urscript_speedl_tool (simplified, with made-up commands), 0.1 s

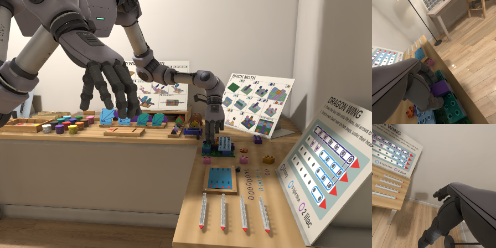R -144 106 549, 0 100 0, 88 0 -48, 96, tips 15 -12 123, 26 105 124, 5 106 125, -16 106 122, -40 102 103. L 97 363 1196, 2 100 1, 12 -2 99, 40, tips 15 -18 124, 23 -73 125, 5 -74 125, -12 -42 58, -28 -39 53. Base. Camera 414, 0 25 97, 100 1 0

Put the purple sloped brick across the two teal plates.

right: speedl(in_tool([0.000, 0.000, 0.000, 0.00, 0.00, 0.00]), a=5)
right: rq_move(0)
right: set_thumb([0.000, 0.000, 0.000])
right: set_index([0.000, 0.000, 0.000])
right: set_middle([0.000, 0.000, 0.000])
right: set_ring([0.000, 0.000, 0.000])
right: set_little([0.000, 0.000, 0.000])
left: speedl(in_tool([0.000, 0.003, -0.016, 0.00, 0.00, 0.00]), a=5)
left: rq_move(137)
left: set_thumb([-0.004, -0.013, 0.001])
left: set_index([0.000, 0.000, 0.000])
left: set_middle([0.000, 0.013, 0.010])
left: set_ring([0.001, -0.001, 0.012])
left: set_little([0.002, 0.008, 0.028])
set_base([0.000, 0.000, 0.00])
